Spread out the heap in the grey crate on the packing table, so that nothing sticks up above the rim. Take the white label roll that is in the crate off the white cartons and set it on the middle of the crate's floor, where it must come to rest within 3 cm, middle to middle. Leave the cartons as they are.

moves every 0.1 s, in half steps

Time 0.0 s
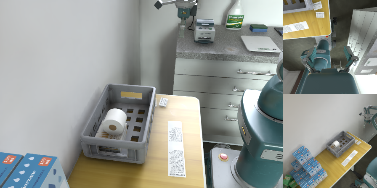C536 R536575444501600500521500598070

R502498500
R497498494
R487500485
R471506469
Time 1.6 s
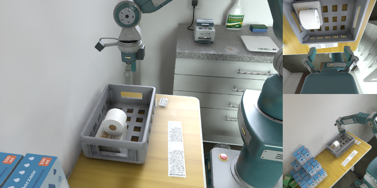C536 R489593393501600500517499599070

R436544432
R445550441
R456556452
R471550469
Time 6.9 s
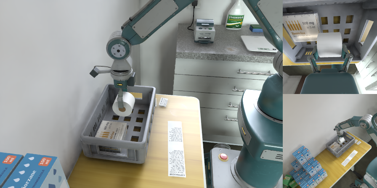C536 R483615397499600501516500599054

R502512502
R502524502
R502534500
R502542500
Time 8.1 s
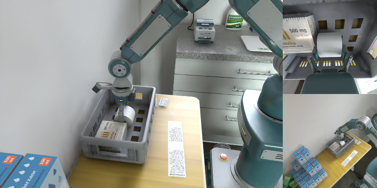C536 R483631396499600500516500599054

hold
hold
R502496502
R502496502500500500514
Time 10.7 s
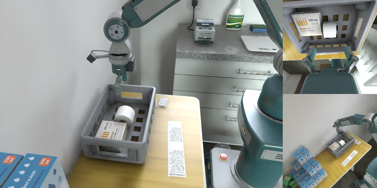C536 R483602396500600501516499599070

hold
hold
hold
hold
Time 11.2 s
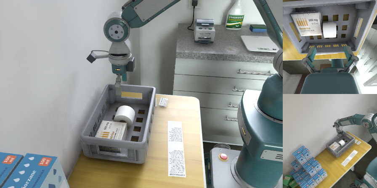C536 R483602396500600501516499599070

done
